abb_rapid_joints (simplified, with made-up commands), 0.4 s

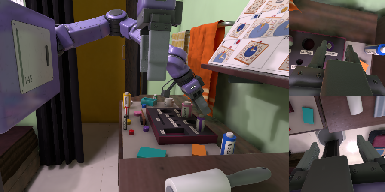R joints 151 46 54 119 -18 -101 89, 390 -167 297, 0 0 -100, 0 -100 0, 94. L joints 115 24 53 95 58 57 -117, 634 97 133, 59 -2 -81, -3 -100 0, 47. Torso joints 682. Base. Camera 331 -499 333, 14 96 -25, 99 -14 4
T_ROB_R: MoveAbsJ [151.1,45.9,53.8,119.0,-18.5,-101.4,88.9], v10, fine, tool0;
T_ROB_R: g_MoveTo 94.0;
T_ROB_L: MoveAbsJ [115.3,24.3,52.8,94.8,58.2,57.5,-116.9], v10, fine, tool0;
T_ROB_L: g_MoveTo 47.4;
Set_torso [682.1];
Set_base [0.0,0.0,0.0];

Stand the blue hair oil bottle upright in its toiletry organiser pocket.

T_ROB_R: MoveAbsJ [151.1,45.9,53.8,119.0,-18.6,-101.3,88.9], v10, fine, tool0;
T_ROB_L: MoveAbsJ [114.7,12.2,57.1,89.5,57.2,57.9,-115.0], v300, fine, tool0;
